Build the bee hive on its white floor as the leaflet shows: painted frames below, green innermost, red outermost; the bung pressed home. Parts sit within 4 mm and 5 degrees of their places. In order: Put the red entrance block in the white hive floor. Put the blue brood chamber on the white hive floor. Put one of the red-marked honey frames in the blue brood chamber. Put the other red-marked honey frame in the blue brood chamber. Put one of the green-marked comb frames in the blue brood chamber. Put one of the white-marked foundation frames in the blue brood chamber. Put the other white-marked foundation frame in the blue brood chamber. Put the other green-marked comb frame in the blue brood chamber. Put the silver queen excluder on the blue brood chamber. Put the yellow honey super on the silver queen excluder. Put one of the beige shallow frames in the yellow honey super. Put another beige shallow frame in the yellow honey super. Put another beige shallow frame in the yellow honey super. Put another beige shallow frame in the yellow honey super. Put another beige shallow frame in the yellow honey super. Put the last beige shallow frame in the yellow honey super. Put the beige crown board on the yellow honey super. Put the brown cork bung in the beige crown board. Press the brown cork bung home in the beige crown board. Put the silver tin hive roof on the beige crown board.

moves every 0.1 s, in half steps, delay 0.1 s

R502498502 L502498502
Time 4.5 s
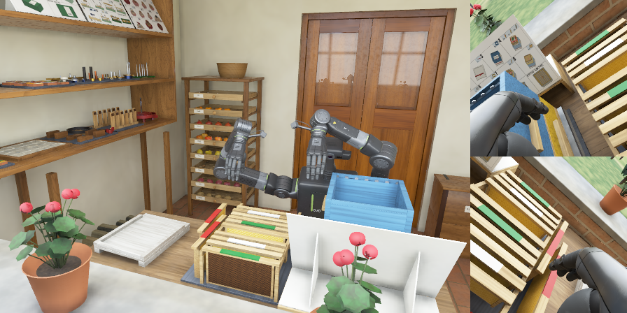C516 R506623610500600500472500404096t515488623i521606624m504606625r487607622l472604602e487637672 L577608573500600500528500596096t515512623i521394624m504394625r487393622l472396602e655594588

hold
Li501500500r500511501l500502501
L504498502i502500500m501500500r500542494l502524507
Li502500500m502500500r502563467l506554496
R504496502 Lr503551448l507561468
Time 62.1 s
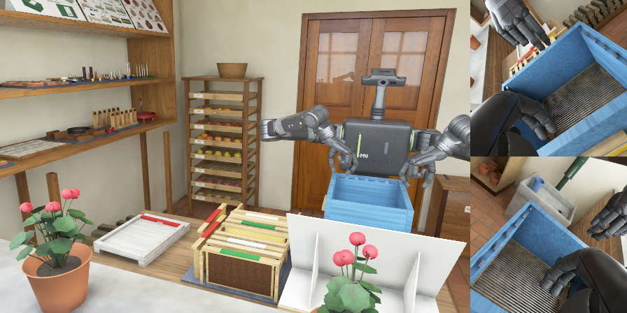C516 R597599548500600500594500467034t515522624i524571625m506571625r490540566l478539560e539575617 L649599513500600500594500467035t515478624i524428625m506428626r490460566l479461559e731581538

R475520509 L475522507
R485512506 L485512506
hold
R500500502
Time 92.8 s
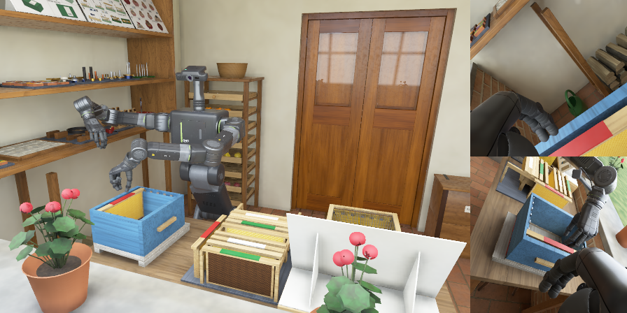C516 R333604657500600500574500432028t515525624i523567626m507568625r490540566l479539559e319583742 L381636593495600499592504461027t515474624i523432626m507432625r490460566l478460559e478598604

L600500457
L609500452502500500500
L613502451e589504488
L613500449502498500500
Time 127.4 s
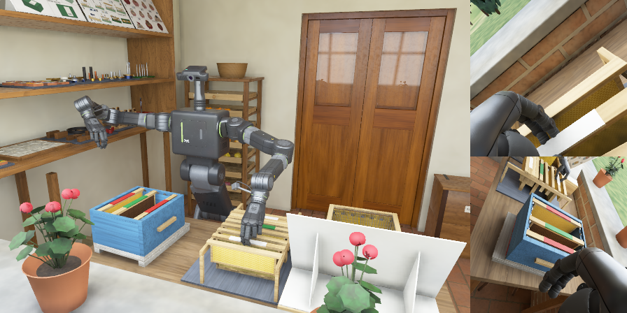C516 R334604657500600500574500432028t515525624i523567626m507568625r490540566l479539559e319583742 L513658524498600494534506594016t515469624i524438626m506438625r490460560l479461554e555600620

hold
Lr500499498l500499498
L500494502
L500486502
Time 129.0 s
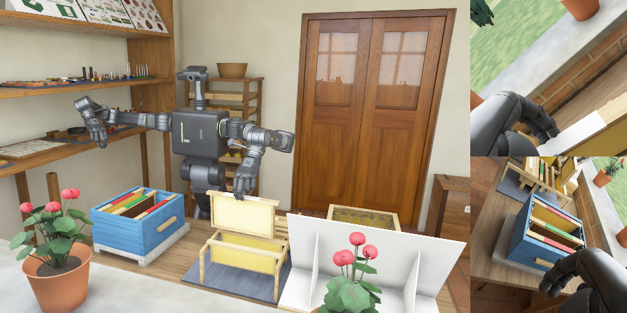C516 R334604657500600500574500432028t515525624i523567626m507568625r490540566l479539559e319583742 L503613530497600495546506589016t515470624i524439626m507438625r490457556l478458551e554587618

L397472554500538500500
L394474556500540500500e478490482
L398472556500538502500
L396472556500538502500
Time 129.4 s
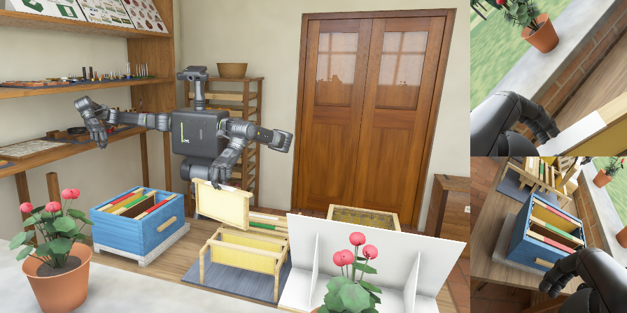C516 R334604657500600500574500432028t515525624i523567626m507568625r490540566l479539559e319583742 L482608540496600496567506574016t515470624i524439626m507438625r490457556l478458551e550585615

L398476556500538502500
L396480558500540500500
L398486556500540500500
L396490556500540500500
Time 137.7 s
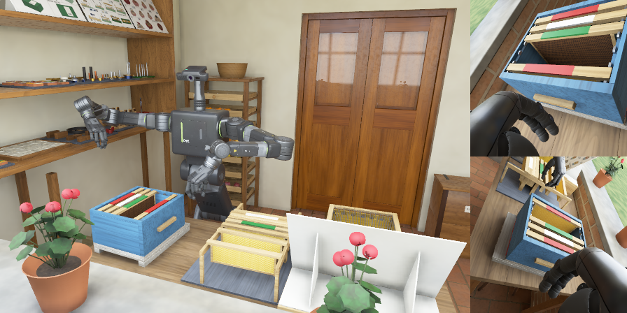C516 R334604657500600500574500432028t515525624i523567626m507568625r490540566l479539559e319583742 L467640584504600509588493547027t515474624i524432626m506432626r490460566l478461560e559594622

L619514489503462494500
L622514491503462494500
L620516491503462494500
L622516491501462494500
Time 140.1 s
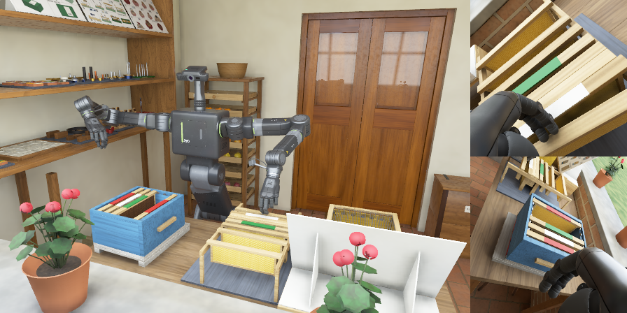C516 R334604658500600500574500432028t515525624i523567626m507568625r490540566l479539559e319583742 L535654585506599516533483593027t515474624i524431626m506432625r490460566l478461560e582578662

L489494493
L487494489
L489494491
Li501500501
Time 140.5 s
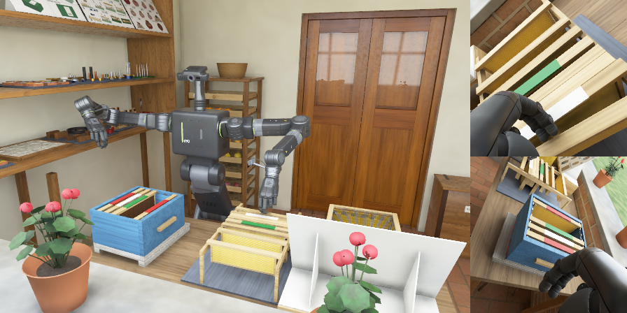C516 R334604657500600500574500433028t515525624i523567626m507568625r490540566l479539559e319583742 L533654584506598516533483593027t515474624i523433625m506432626r490460566l478461560e581579660

hold
L500500498
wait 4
L496500498
hold
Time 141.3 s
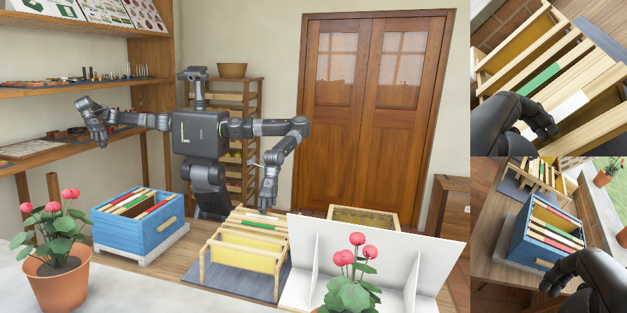C516 R334604658500600500574500432028t515525624i523567626m507568625r490540566l479539559e319583742 L533654584506598516533483593027t515474624i524433626m506432626r490460566l478461560e581579660

hold
hold
L508498497
L517496494
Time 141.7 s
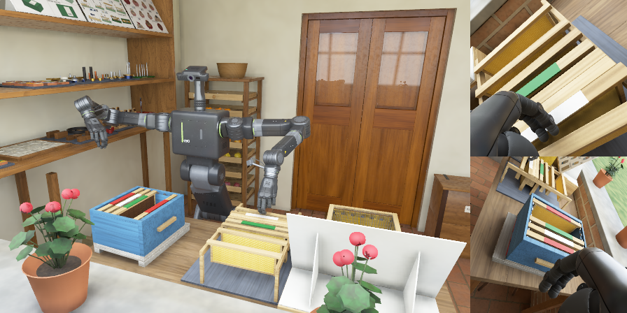C516 R334604657500600500574500432028t515525624i523567626m507568625r490540566l479539559e319583742 L533654584506598516533483593027t515474624i524433626m506432626r490460566l478461560e581579660

L521496494
L517496494500502500500e503504508
L511502495
L506508495
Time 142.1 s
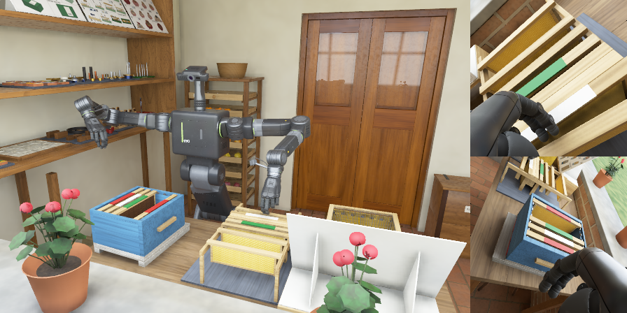C516 R334604658500600500574500432028t515525624i523567626m507568625r490540566l479539559e319583742 L537653583506598516534483592027t515474624i524433626m506432626r490460566l478461560e581580661

L500512500
L498510502
L501504506
L503502512
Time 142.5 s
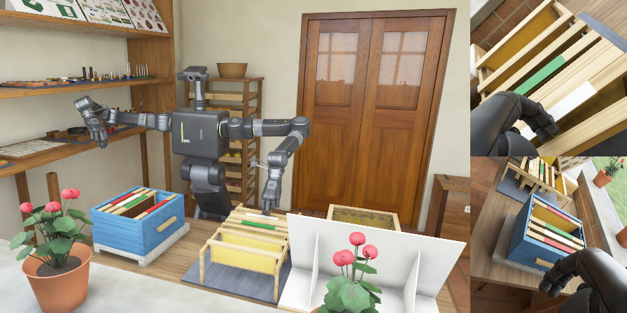C516 R334604657500600500574500432028t515525624i523567626m507568625r490540566l479539559e319583742 L537655583506598516534483592027t515474624i524433626m506432626r490460566l478461560e581580661

L506500519
L509500527
L511500531m500501500
L511498531i499500499
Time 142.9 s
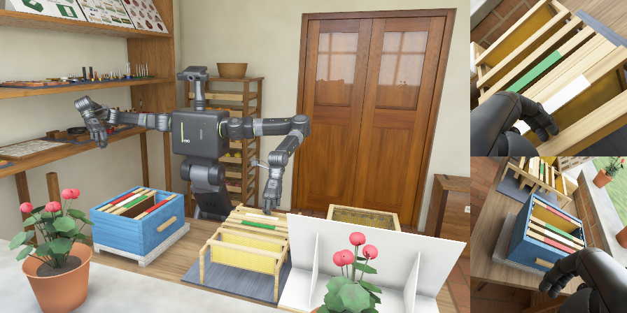C516 R334604657500600500574500432028t515525624i523567626m507568625r490540566l479539559e319583742 L538655588506598516534483592027t515474624i524432626m506432626r490460566l478461560e582577665

L509496523
L506494513
L498488500
L491484487
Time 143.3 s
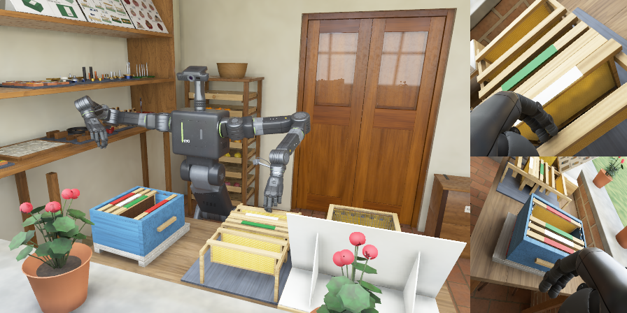C516 R334604658500600500574500433028t515525624i523567626m507568625r490540566l479539559e319583742 L540654591506598516534483592027t515474624i523433625m506432626r490460566l478461560e583576668

L478486468
L471492453
L464498444
L461498440
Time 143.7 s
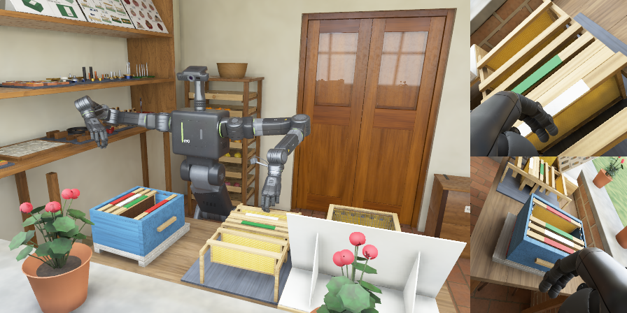C516 R334604658500600500574500433028t515525624i523567626m507568625r490540566l479539559e319583742 L535653583506598516534483592027t515474624i523433625m506432626r490460566l478461560e581579661

L466502447
L473504459
L483508476
L493510491
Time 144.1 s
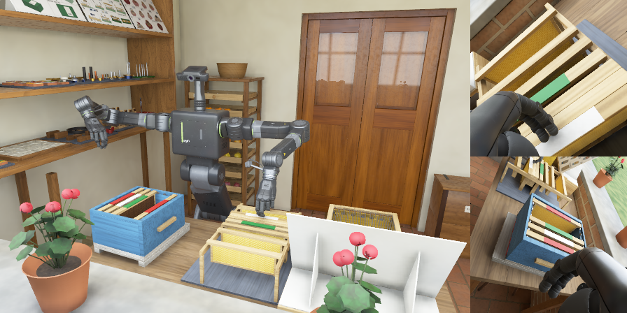C516 R334604657500600500574500432028t515525624i523567626m507568625r490540566l479539559e319583742 L530654575506598517534482592027t515474624i523433625m506432626r490460566l478461560e579584652

L500510504
L503504510
L506504517i501499501m500499500
L508504519
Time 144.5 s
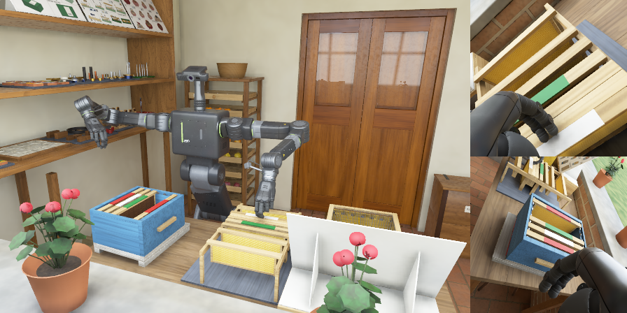C516 R334604658500600500574500432028t515525624i523567626m507568625r490540566l479539559e319583742 L530654576506599516534483593027t515474624i523432625m506433625r490460566l478461560e579583653

L508504521
L509506523
L508502519i500501500
L506502515i500502500
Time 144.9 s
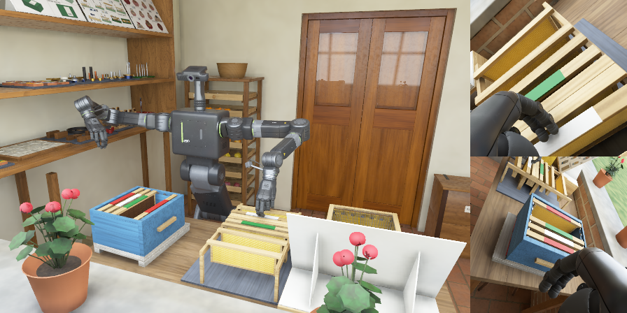C516 R334604658500600500574500432028t515525624i523567626m507568625r490540566l479539559e319583742 L531654579506599516534483593028t515474624i524431626m506432625r490460566l478461560e580581656

L503496508498500500500
L500492502494500503500
L500492496483500506500
L499498494473500511500
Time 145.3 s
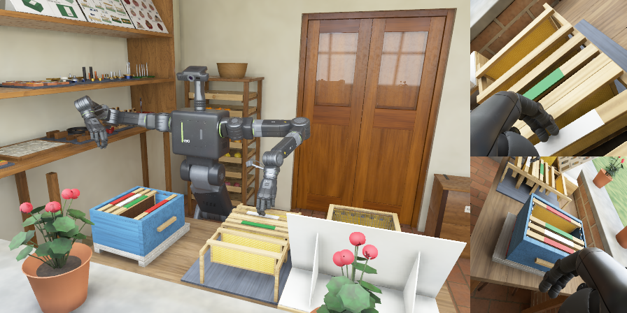C516 R334604657500600500574500432028t515525624i523567626m507568625r490540566l479539559e319583742 L531653580504599511534488593027t515474624i524433626m506432625r490460566l478461560e581580659

L498502496471500511500e510492535
L498502496477500509500i500499500
L498500496487500506500
hold
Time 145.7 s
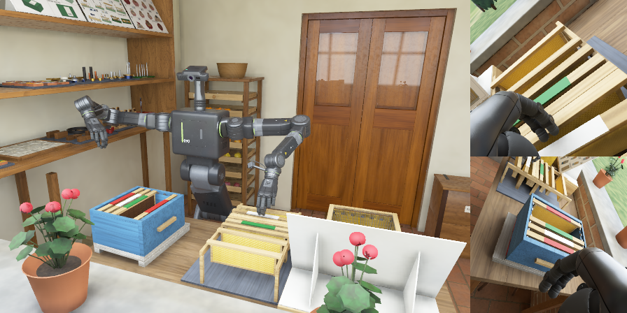C516 R334604658500600500574500433028t515525624i523567626m507568625r490540566l479539559e319583742 L531654579498600495534505594027t515474624i524432626m506432625r490460566l478461560e582579663

hold
hold
L498502500
L498506500
L498510500
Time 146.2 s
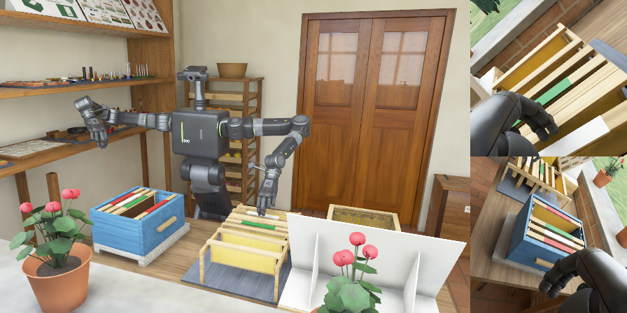C516 R334604658500600500574500433028t515525624i523567626m507568625r490540566l479539559e319583742 L531655579498600495534505594027t515474624i524432626m506432625r490460566l478461560e582579663

L498512500
L500508500
L500504502
L503502506
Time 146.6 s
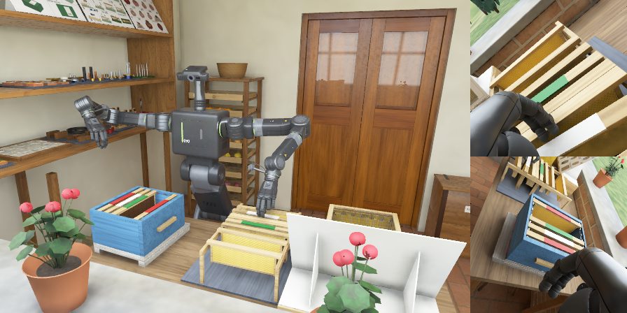C516 R334604657500600500574500432028t515525624i523567626m507568625r490540566l479539559e319583742 L531656579498600495534505594027t515474624i524432626m506432625r490460566l478461560e582579663

L503502510
L503504510
L503506508
L502508504m500501500
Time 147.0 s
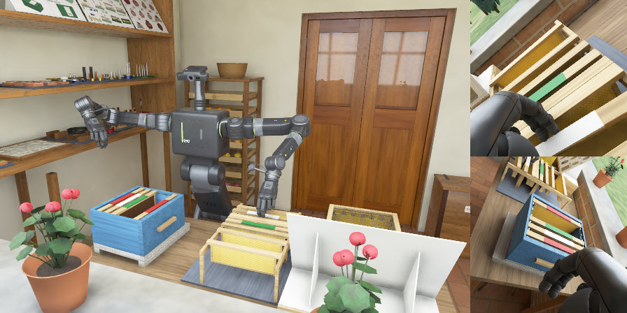C516 R334604658500600500574500432028t515525624i523567626m507568625r490540566l479539559e319583742 L531657581498600495534505594028t515474624i524432626m506431625r490460566l478461560e582578664

L500506502
hold
hold
hold
Lt500497500i500504500m500503500
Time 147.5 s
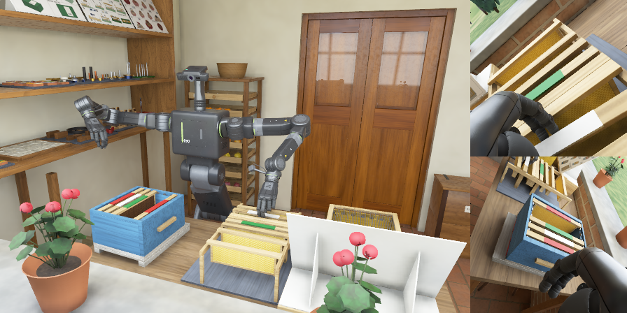C516 R334604658500600500574500432028t515525624i523567626m507568625r490540566l479539559e319583742 L532658581498600495534505594027t515474624i524432626m506432625r490460566l478461560e582578664

Lt500495500i500507500m500505500
Lm500505500
L500500498t500496500i499507500m500505500
Lt500495499i499504499m500502499
